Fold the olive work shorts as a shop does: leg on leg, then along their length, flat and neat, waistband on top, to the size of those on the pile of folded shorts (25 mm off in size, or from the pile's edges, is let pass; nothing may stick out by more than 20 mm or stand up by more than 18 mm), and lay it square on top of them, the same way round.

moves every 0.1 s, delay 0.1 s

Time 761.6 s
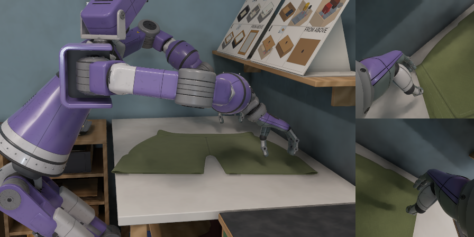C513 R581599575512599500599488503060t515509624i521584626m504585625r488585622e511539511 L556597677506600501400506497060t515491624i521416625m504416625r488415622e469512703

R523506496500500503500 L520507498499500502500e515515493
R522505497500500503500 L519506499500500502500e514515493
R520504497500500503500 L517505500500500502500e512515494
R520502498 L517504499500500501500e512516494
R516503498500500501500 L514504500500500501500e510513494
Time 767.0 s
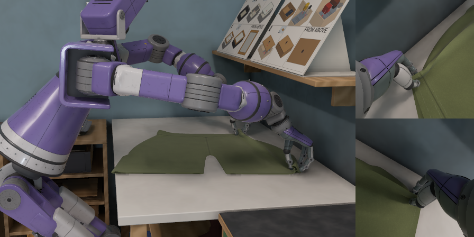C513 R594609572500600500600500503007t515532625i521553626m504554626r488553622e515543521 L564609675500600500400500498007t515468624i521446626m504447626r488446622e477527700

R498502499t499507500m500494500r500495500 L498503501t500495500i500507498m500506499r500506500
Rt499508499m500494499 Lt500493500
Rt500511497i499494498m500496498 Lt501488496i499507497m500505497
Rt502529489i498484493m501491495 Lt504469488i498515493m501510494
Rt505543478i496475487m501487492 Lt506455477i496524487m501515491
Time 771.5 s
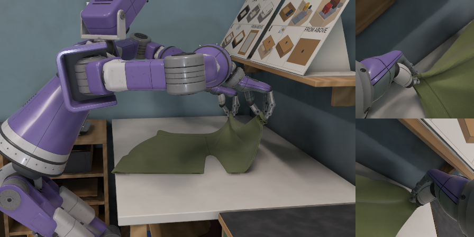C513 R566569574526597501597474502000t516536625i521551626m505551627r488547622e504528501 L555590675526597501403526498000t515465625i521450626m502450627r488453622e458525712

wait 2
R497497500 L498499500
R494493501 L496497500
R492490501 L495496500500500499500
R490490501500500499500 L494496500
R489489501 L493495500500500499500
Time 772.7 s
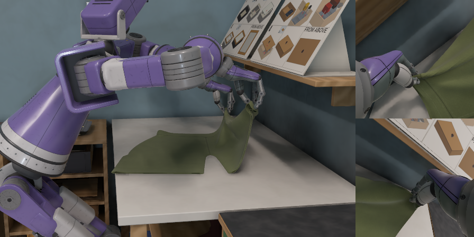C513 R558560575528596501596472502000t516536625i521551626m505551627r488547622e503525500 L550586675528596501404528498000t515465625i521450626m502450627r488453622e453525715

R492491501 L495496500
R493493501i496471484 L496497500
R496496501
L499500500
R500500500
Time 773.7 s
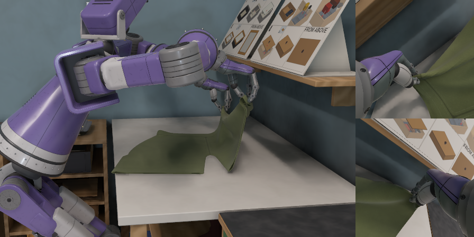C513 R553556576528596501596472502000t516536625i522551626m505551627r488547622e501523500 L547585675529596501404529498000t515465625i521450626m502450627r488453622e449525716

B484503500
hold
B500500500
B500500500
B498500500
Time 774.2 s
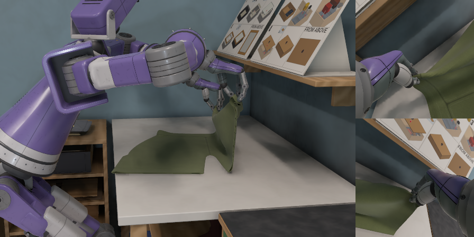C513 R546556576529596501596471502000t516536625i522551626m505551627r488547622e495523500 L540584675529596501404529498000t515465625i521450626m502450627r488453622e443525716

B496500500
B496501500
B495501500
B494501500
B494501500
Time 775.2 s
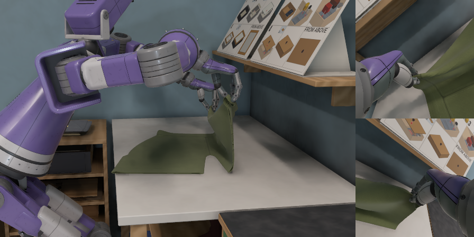C513 R540555575529596501596471502000t516536625i522551626m505551627r488547622e489523500 L534584675529596501404529498000t515465625i521450626m502450627r488453622e437525716

B491501501
B490501501
B490502500
B490502500
B490502500
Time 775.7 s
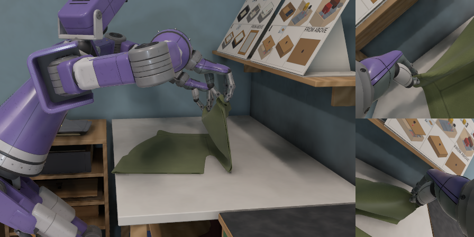C513 R535555575529596501596471503000t516536625i522551626m505551627r488547622e484523500 L529584675529596501404529498000t515465625i521450626m502450627r488453622e431525716

B489502500
B489502500
B489502500
R500500500 B490502500
B490502500
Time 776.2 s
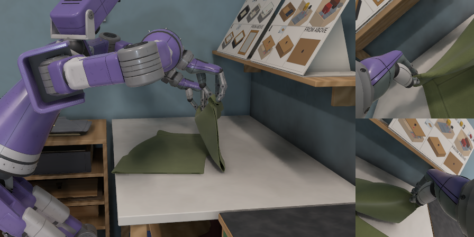C513 R529555576529596501596471503000t516536625i522551626m505551627r488547622e478523500 L522584675529596501404529498000t515465625i521450626m502450627r488453622e425525716

B490502500
B490502500
B490501500
B491501500
B492502500
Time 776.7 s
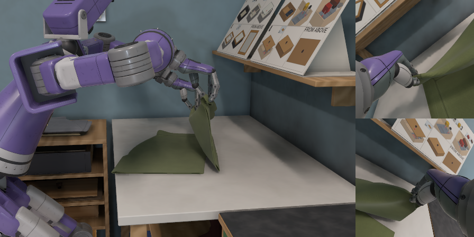C513 R523555576529596501596471503000t516536625i522551626m505551627r488547622e473523500 L517584675529596501404529498000t515465625i521450626m502450627r488453622e420525716

B492502500
B492501500
B492501500
B493501500
B494501500
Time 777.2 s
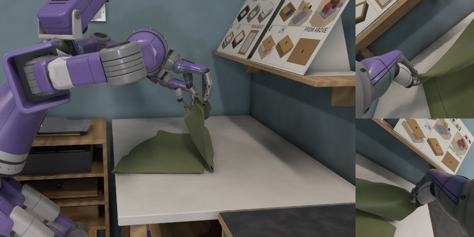C513 R519555575529596501596471503000t516536625i522551626m505551627r488547622e468523500 L512584675529596501404529498000t515465625i521450626m502450627r488453622e415525716

B503500501
B509499502
B511498500
hold
hold
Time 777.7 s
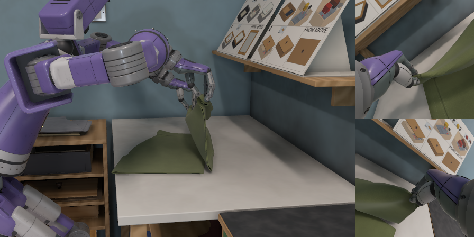C513 R521555576529596501596471503000t516536625i522551626m505551627r488547622e470523500 L515584675529596501404529497000t515465625i521450626m502450627r488453622e417525716

hold
hold
hold
hold
hold
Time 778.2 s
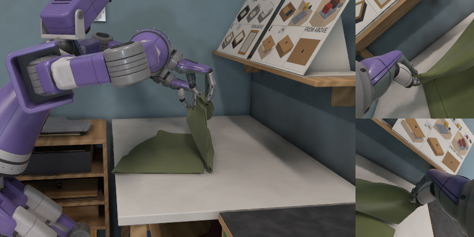C513 R522555575529596501596471502000t516536625i522551626m505551627r488547622e471523499 L515584675529596501404529498000t515465625i521450626m502450627r488453622e418525715

hold
hold
hold
hold
hold
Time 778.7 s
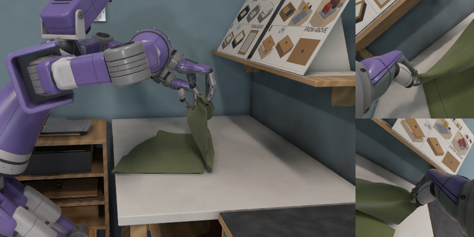C513 R522555575529596501596471502000t516536625i522551626m505551627r488547622e471523499 L516584675529596501404529498000t515465625i521450626m502450627r488453622e418525715

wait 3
B502500500
B504499500
B505499500
B504499500
B499500500
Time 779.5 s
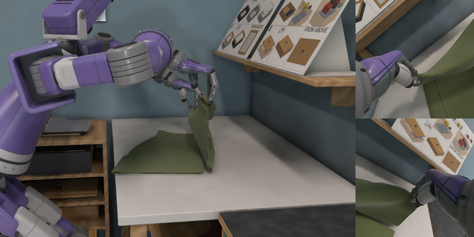C513 R524556575529596501596471502000t516536625i522551626m505551627r488547622e472523499 L517584674529596501404529498000t515465625i521450626m502450627r488453622e420525715

hold
hold
hold
hold
hold
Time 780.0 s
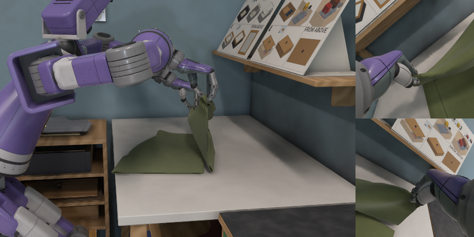C513 R523555575529596501596471502000t516536625i522551626m505551627r488547622e472523499 L517584674529596501404529498000t515465625i521450626m502450627r488453622e419525715

hold
hold
hold
hold
hold
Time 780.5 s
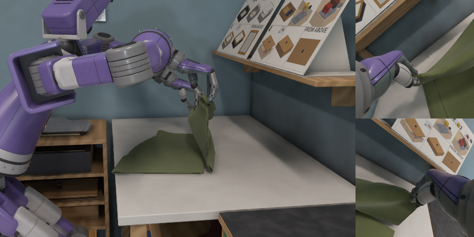C513 R523555575529596501596471502000t516536625i522551626m505551627r488547622e472523499 L517584674529596501404529498000t515465625i521450626m502450627r488453622e419525715

hold
hold
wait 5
R500500501 L500500501 B500499500
R500500503 L499500503 B500498500
R499500505 L499500505 B500496499
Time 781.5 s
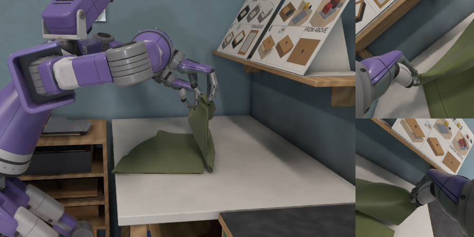C513 R523555575529596501596471502000t516536625i522551626m505551627r488547622e472523499 L517584675529596501404529498000t515465625i521450626m502450627r488453622e419525715

R499500507 L499499508 B500494499
R499500509 L498499509 B499492499
R499500511 L498500510 B499490499
R499499512500499500500 L498499512500499500500 B499489498
R499499513 L498500514 B499488498
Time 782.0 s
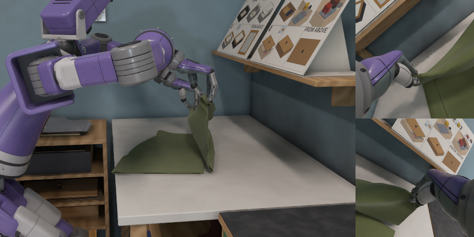C513 R523555576529596501596471502000t516536625i522551626m505551627r488547622e475522499 L517584675529596501404529498000t515465625i521450626m502450627r488453622e417525713

R499500515 L497500515 B499487498
R498500516 L496500516 B499486498
R498500517 L497499517 B499485498
R498500517 L497500517500499500500 B499484498
R498500518500499500500 L496500518 B499484498
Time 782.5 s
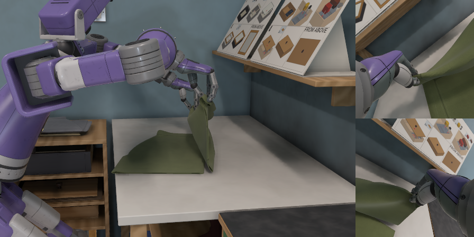C513 R523556576529596500596471502000t516536625i522551626m505551627r488547622e480521499 L517584675529596501404529498000t515465625i521450626m502450627r488453622e414526706

R498499517 L497499517 B499484498
R498499518 L497500518 B499484498
R499500518 L497500518 B499484498
R498500517500499500500 L497500517500499500500 B499485498
R498500517 L496501517 B499486498
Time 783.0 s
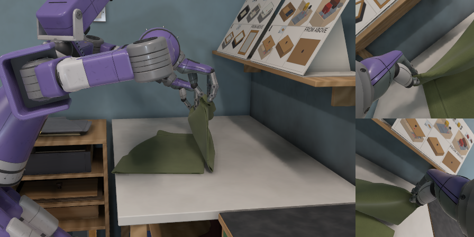C513 R523555575529596500596471502000t516536625i522551626m505551627r488547622e484520498 L517584675529596501404529498000t515465625i521450626m502450627r488453622e411527699

R498500515 L497500515 B499487498
R499500514 L497499514 B500487498
R499500512 L497500513 B500488498
R499500511 L498500511 B499490498
R499499509 L498500509 B499492499
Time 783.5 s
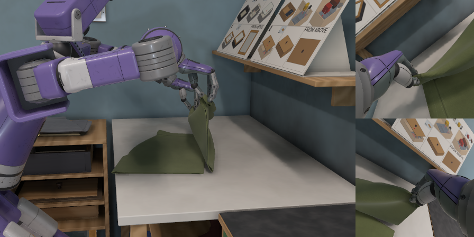C513 R523556575529596500596471502000t516536625i522551626m505551627r488547622e487519498 L517584674529596501404529498000t515465625i521450626m502450627r488453622e409528692

R498499509500499499500 L498500509500499500500 B499493499
R499500506 L499500506 B500495499
R500500503 L500500503 B500496499
R500500503 L500500503
R500500503 L500500503
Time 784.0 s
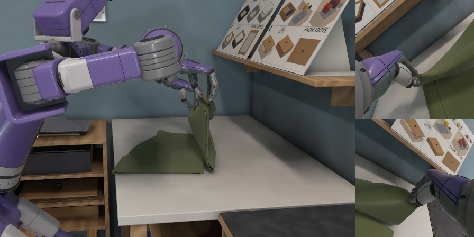C513 R523555575530596500595470503000t516536625i522551626m505551627r488547622e488519498 L517584674529596501404529498000t515465625i521450626m502450627r488453622e408528688

R501500504 L500500504 B498499499
R503500507 L501500506 B497497498
R504499508500499500500 L502499509 B495494497
R504499511 L502499511500499500500 B494493496
R505500513501499500500 L502499513500498500500 B492492495
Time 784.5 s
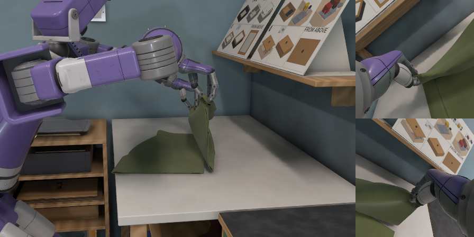C513 R523555576529596500596471503000t516536625i522551626m505551627r488547622e487519499 L517584675528596500404528498000t515465625i521450626m502450627r488453622e408528687

R506500516 L502500516 B491491494
R507500518500499500500 L502500518501499499500 B490490494
R507499518500498500500 L502499518501499499500e502502500 B490489494
R507500518 L503499518500498500500e503502500 B490489493
R508500519500499500500 L503500519e502502500 B490489493
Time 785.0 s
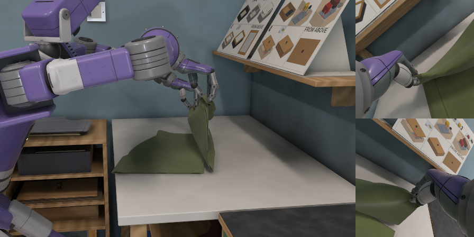C513 R523556576529596501596471503000t516536625i522551626m505551627r488547622e483519499 L517584675529596501404529498000t515465625i521450626m502450627r488453622e407528680

R508500519500498500500 L503500519500498500500 B490489493
R507500519 L503500519 B489489493
R506499516501499499500 L502499517 B490490494
R506499515 L502500516500499500500 B492491495
R506500515500499500500 L503501514500498500500 B493492495
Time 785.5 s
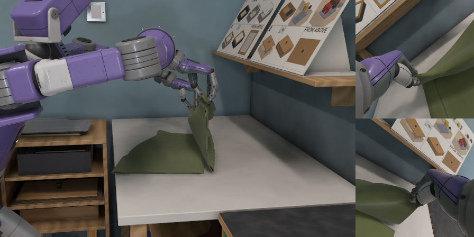C513 R523555575529596501596471502000t516536625i522551626m505551627r488547622e477519499 L516584675529596501404529498000t515465625i521450626m502450627r488453622e407528673

R505500512500499500500 L503500512 B494493496
R503500509 L501499509 B495494497
R502500506500499499500 L500500507 B496496497
R502500503
L501500502
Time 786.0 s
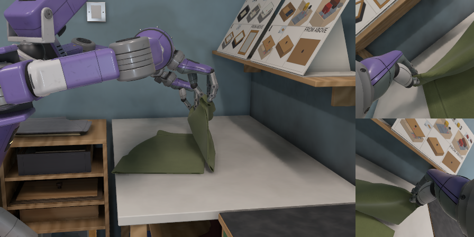C513 R523555575530596501596470502000t516536625i522551626m505551627r488547622e474520499 L517584674529596501404529498000t515465625i521450626m502450627r488453622e408528668

hold
hold
hold
hold
hold
hold
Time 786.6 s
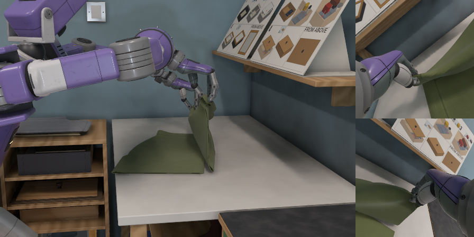C513 R523555575530596501595470503000t516536625i522551626m505551627r488547622e474520499 L517584675529596501404529498000t515465625i521450626m502450627r488453622e408528668

R500500500
hold
R497500500 L499500500
R490500500 L497501500
R484501499 L495501500500500499500
R481502499 L493502500
R479502499 L493502500500500499500
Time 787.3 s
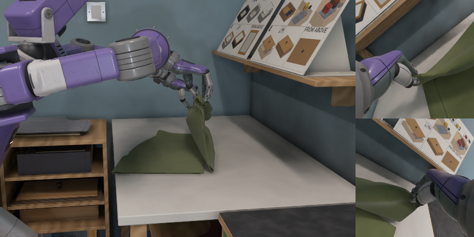C513 R518556575530595501595470503000t516536625i522551626m505551627r488547622e474519498 L515584675530596501404530498000t514465625i521450626m502450627r488453622e407529668

R477503499 L493503500
R475505498 L492503500500500499500
R474507498 L491504500
R474508499500500500500 L490504500500500499500
R474509499 L491504500500500499500
